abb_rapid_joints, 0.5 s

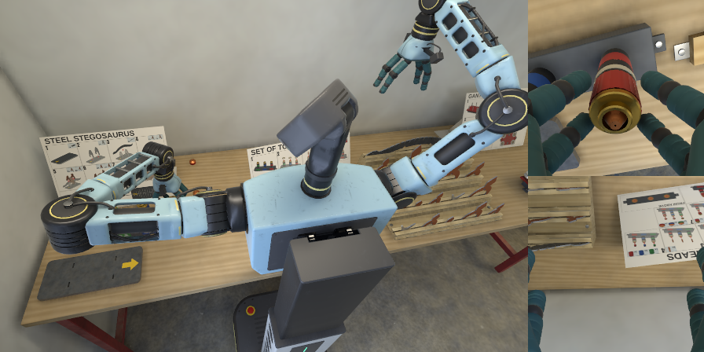R joints 7 140 24 86 144 -115 -73, 328 -341 532, 0 0 -100, 0 100 0, 112, tips 19 -66 131, 19 66 131, -19 66 131, -19 -66 131. L joints 39 105 -49 132 -88 76 -72, 319 375 138, -1 0 -100, -24 -97 0, 34, tips 19 25 131, 19 -25 131, -19 -25 131, -19 25 131. Torso joints 777. Base. Camera -313 217 922, 66 -17 -74, -20 -98 5
T_ROB_R: MoveAbsJ [7.4,139.6,24.0,86.3,143.8,-115.3,-72.8], vmax, fine, tool0;
T_ROB_R: g_MoveTo 111.7;
T_ROB_R: Set_thumb [18.6,-65.9,131.1];
T_ROB_R: Set_index [18.6,65.7,131.2];
T_ROB_R: Set_middle [-18.6,65.7,131.2];
T_ROB_R: Set_ring [-18.6,-65.7,131.2];
T_ROB_L: MoveAbsJ [38.9,104.6,-49.2,132.4,-87.7,75.8,-71.9], vmax, fine, tool0;
T_ROB_L: g_MoveTo 34.1;
T_ROB_L: Set_thumb [18.7,25.1,131.1];
T_ROB_L: Set_index [18.6,-25.2,131.1];
T_ROB_L: Set_middle [-18.6,-24.7,131.0];
T_ROB_L: Set_ring [-18.6,24.8,130.9];
Set_torso [776.7];
Set_base [0.0,0.0,0.0];

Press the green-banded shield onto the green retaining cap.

T_ROB_R: MoveAbsJ [7.1,139.7,24.1,86.2,143.9,-115.2,-72.8], vmax, fine, tool0;
T_ROB_L: MoveAbsJ [42.3,99.3,-39.6,129.7,-82.5,88.2,-68.8], vmax, fine, tool0;
T_ROB_L: g_MoveTo 43.9;
T_ROB_L: Set_thumb [18.7,30.1,131.1];
T_ROB_L: Set_index [18.6,-30.2,131.1];
T_ROB_L: Set_middle [-18.6,-29.7,131.0];
T_ROB_L: Set_ring [-18.6,29.8,130.9];
